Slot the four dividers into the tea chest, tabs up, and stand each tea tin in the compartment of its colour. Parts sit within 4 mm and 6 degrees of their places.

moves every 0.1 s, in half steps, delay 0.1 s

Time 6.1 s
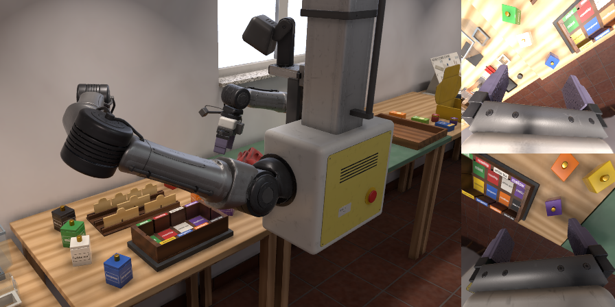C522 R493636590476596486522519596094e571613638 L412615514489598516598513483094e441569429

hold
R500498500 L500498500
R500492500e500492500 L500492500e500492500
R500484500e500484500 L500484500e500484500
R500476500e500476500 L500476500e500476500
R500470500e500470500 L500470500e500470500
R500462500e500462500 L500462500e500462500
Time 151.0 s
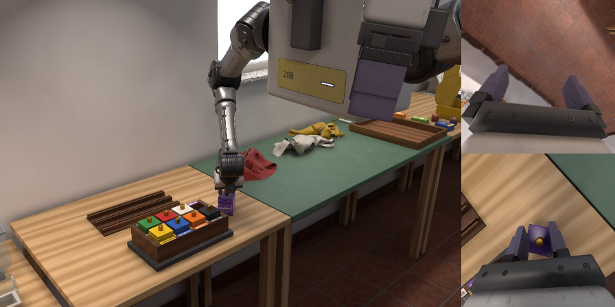C522 R496676596490577563599500516036e496580622 L534532355483598491527513595094e622487374

hold
hold
hold
hold
hold
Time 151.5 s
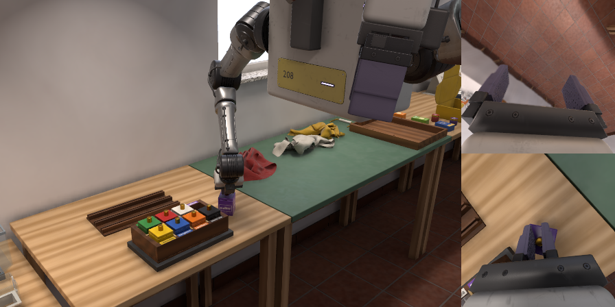C522 R496676597490577563599500516015e496580622 L534532355483598491527513595094e622487374

R500496500
R500480500
R497458499500498500500
R492440493500494500500
R486432485500488500500
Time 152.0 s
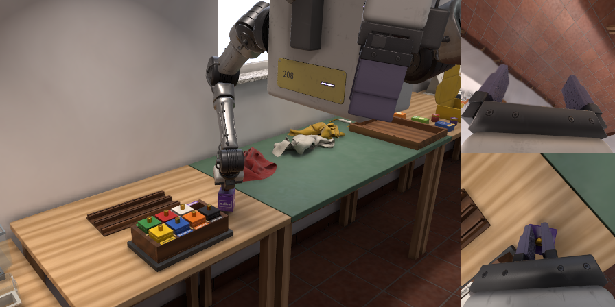C522 R495670596489577563599500517014e494577623 L534532355483598491527513595094e622487374

R480438477500478500500
R472448472502468499500
R467458468502464499500
R466466466500464500500
R466470466499464503500
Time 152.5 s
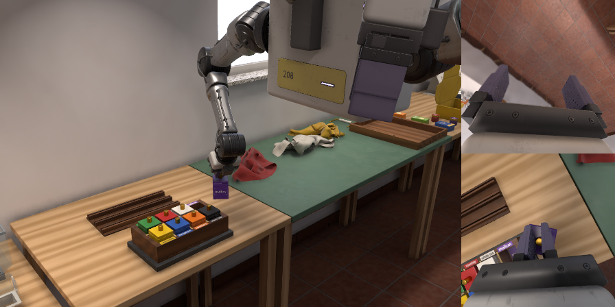C522 R488655588473577558590499544014e485569624 L534532355483598491527513595094e622487374

R465472465501464502500
R467472464500464500500
R467472464500464500500
R465472465500464500500
R466474462500464500500
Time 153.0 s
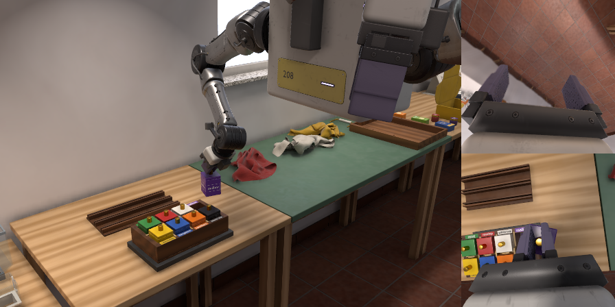C522 R479648579455577546571499571014e480566623 L534533355483598491527513595094e622487374

R463476457498464501500
R460484456498466501500
R466510462500474500500
R474536471500482500500
R488544484
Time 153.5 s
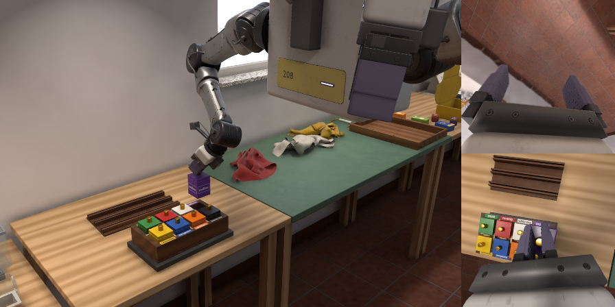C522 R470647569445577533551500586014e478566621 L534533355483598491527513595094e622487374

R497536495
R500520500
hold
hold
hold
R501506502
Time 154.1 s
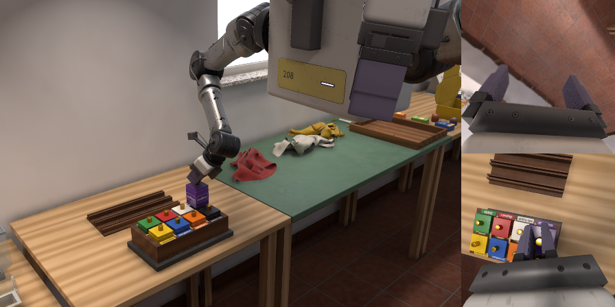C522 R469653568444577531549500587014e480572620 L534532355483598491527513595094e622487374

R501514502
R500520500
R500524500
R500528500
R500530500
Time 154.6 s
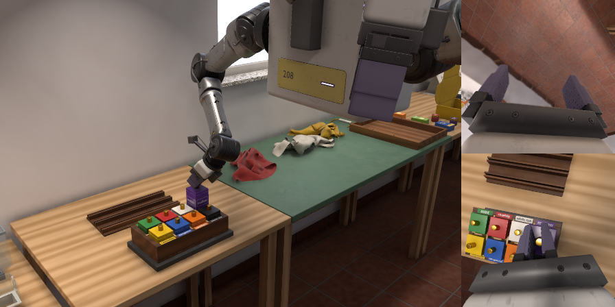C522 R469657568444577531549500587014e481574619 L534532355483598491527513595094e622487374

R500532500
R500534500
R500536500
R500534500
R500526500
